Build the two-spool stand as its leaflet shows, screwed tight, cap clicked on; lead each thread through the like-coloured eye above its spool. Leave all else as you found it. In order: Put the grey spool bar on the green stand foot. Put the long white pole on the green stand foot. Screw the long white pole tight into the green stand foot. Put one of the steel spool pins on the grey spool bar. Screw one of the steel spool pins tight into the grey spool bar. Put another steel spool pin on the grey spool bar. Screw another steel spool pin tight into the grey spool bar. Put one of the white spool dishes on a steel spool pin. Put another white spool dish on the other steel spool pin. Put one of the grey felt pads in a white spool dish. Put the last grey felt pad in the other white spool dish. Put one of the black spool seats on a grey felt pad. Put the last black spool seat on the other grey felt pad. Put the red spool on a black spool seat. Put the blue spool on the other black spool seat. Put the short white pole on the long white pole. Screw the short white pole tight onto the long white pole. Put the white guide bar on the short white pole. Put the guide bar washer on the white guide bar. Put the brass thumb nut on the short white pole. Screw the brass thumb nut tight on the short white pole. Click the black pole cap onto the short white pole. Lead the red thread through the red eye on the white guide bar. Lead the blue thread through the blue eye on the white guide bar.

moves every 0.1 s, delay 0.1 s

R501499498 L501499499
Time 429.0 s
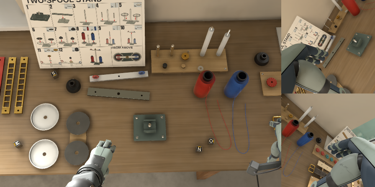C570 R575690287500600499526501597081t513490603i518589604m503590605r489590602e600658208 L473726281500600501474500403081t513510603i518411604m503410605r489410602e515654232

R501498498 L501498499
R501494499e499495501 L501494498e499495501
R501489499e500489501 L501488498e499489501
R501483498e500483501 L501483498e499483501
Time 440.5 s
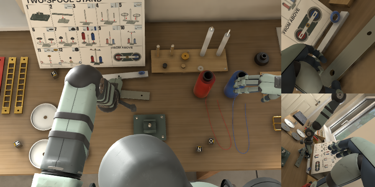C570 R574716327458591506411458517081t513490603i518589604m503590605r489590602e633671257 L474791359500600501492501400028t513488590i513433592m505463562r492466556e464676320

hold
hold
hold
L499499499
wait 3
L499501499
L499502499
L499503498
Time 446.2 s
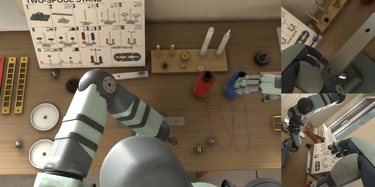C570 R574716327458591506411458517081t513490603i518589604m503590605r489590602e633671257 L504778325500600501503501400017t514482591i514442592m505462552r492464547e471680318

L499502499
hold
hold
hold
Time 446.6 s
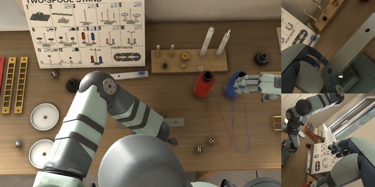C570 R574716327458591506411458517081t513490603i518589604m503590605r489590602e633671257 L504779325500600501502501400017t514482591i514442592m505462552r492464547e471681317

L498499498500499500500
L498500497500499499500
L498501497
L498502498
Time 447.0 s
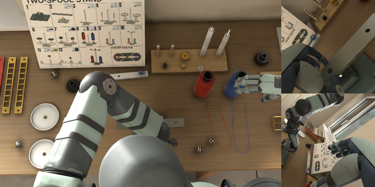C570 R574716327458591506411458517081t513490603i518589604m503590605r489590602e633671257 L504779325501600501503501400017t514482591i514442592m505462552r492464547e471681317

L499503499
L500504499
L500504499
L499499499
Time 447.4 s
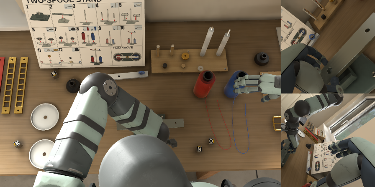C570 R574716327458591506411458517081t513490603i518589604m503590605r489590602e633671257 L504781325501600501503501400017t514482591i514442592m505462552r492464547e471682317

hold
hold
hold
hold
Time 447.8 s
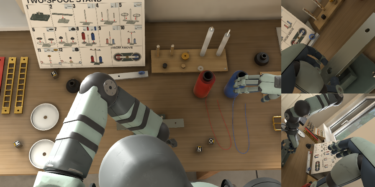C570 R574716327458591506411458517081t513490603i518589604m503590605r489590602e633671257 L504781325501600501503501400017t514482591i514442592m505462552r492464547e471682317

Lt499492497
hold
L499498499
L499497499
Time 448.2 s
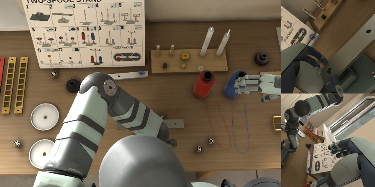C570 R574716327458591506411458517081t513490603i518589604m503590605r489590602e633671257 L504781325501600501503501400017t513482591i514442592m505462552r492464547e471682317

L499497499500500499500
L499498499500501497500
L499499499499501495500
L498499499498501495500
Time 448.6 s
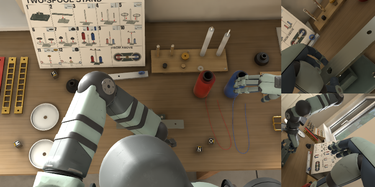C570 R574716327458591506411458517081t513490603i518589604m503590605r489590602e633671257 L504780325503600501503501400017t513482591i514442592m505462552r492464547e470681318

L498500499499501497500
L499502499
L500503499
L500503499
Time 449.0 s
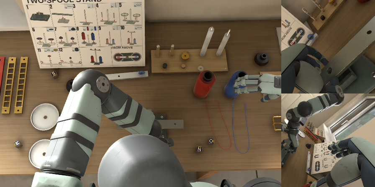C570 R574716327458591506411458517081t513490603i518589604m503590605r489590602e633671257 L504781325507600500501499400017t513482591i514442592m505462552r492464547e467680318

L499504498
L499504498
L499504498
L499503498
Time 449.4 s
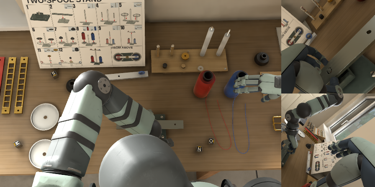C570 R574716327458591506411458517081t513490603i518589604m503590605r489590602e633671257 L504783325507600499501499400017t513482591i514442592m505462552r492464547e467681318

L499503498
L500503498
L500504499
L499504499
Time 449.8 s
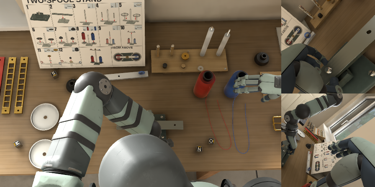C570 R574716327458591506411458517081t513490603i518589604m503590605r489590602e633671257 L504785325507600499501499400017t513482591i514442592m505462552r492464547e468683318

L499499499
hold
L499499499
hold
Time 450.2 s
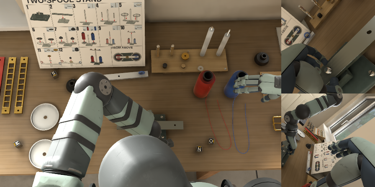C570 R574716327458591506411458517081t513490603i518589604m503590605r489590602e633671257 L504785325507600499501499400017t513482591i514442592m505462552r492464547e468683318

hold
hold
Lt500493498i502510496
Lt500497499i501504499
L499499498t500501500i500500501
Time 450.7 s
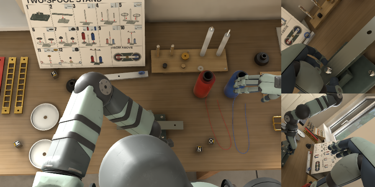C570 R574716327458591506411458517081t513490603i518589604m503590605r489590602e633671257 L504785325507600499501499400017t513482591i514442592m505462552r492464547e468683318

Li500499500
Lt500501500
L499500499t500501500i500499500
Lt499503500i499498500
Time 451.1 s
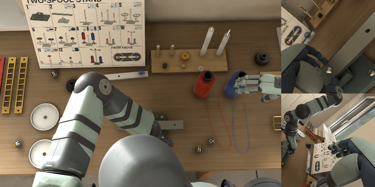C570 R574716327458591506411458517081t513490603i518589604m503590605r489590602e633671257 L504785325507600499501499400019t513483591i514440592m505462552r492464547e468683318

Lt499506499i498493499m500501502r500501502
Lt500506500i498490499m500500505r500501504
Lt501503499i499490498m500500506r500502505
Li499495499m500500505r500501505
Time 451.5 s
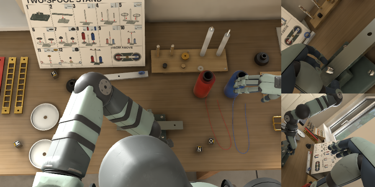C570 R574716327458591506411458517081t513490603i518589604m503590605r489590602e633671257 L504785325507600499501499400026t512488591i513435592m505463554r492465549e468683318

Li500501500m500500505r500501504
Lm500501504r500500503
hold
hold
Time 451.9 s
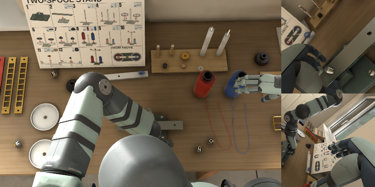C570 R574716327458591506411458517081t513490603i518589604m503590605r489590602e633671257 L504785325507600499501499400029t513489590i513431591m505463561r492467554e468683318

Li500501500
hold
Ri501500500r500487501
Ri502500500m501500500r500463494
Rm502500500r502447471
Rr502458456
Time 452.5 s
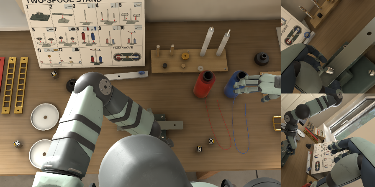C570 R574716327458591506411458517081t513490603i519589604m504590605r489565601e633671257 L504785325507600499501499400028t513489590i513433591m505464562r492466555e468683318

Rr502482463
Rr501496482
Rr500499494
Rt500501500i500496501m500499500r500499496
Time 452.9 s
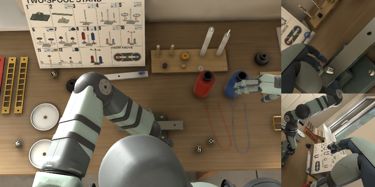C570 R574716327458591506411458517081t513489603i520589604m505590605r492534559e633671257 L504785325507600499501499400028t513489590i513433591m505464562r492466555e468683318

R497501506500502499500t500504501i500493501m500496500 L499491499
R494503516499504497500t500507501i500490501m500492500 L499480499
R491506529497507495500t500510501i500490500m500490500 L495469499501502500500
R489509540496509493500t500511501i500490500m500489500 L488462499502506499500
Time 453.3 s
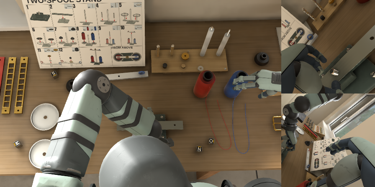C570 R573717332461592507411461521075t513495604i520580606m505584605r491533556e633669259 L504780325507600499501499400028t513489590i513433591m505464562r492466555e467680318

R487510546497511492500t500511500i500489500m500489500 L478462500503511498500
R485510548497511492500t500511500i500489500m500489500 L470469499505515497500
R486508542497510493500t500510500i500496500m500488500 L470475498505515497500e452466500
R489507533498508494500t500504500i500496500m500495500 L476480497504512498500e455471495
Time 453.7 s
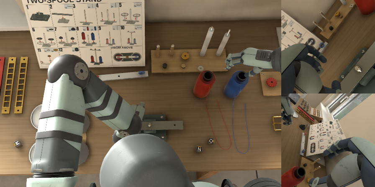C570 R568723353474596505411474538046t513509605i520566605m505569605r491533556e626659281 L493764325510599504482506402028t513489590i513433591m505464562r492466555e451661320

R492506528498508495500t500503500i500497500m500495500 L480483497503511498500e467475493
R494506527498507496500t500503500 L482484498503511498500e473477492
R493506529498507495500t500504500 L481482499503511497500e470484491
R491506531498507495500t500504499i500497499m500498499r500500499 L478481500504511497500e463490490
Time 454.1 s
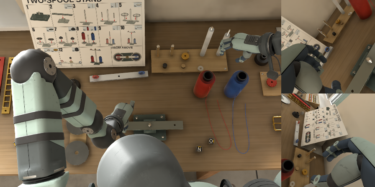C570 R566726364480598504414480546039t513512605i520564606m505564605r491533556e621657289 L486758324513599506468510406028t513489590i513433591m505464562r492466555e441654318

R489507534498508494500t500501500i501500500m500499500 L475480501505512497500
R487509540498510493500t500501500 L471477501505515496500
R486509545497511492500i500501500m500501500 L468473500506518496500
R487510546497511492500 L466471500507519496500
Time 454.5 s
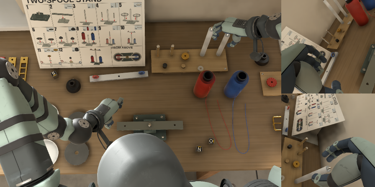C570 R562730380490599502419490558036t513515605i520563605m505563605r491533555e610657302 L475749325518598509451517414028t513489590i513433591m505464562r492466555e423649311

R489509542497510493500 L466472499507519496500
R492507531498508495500 L467472499506519496500
R495505520499505496500 L467472499506519496500
R499502508 L467472499506518496500
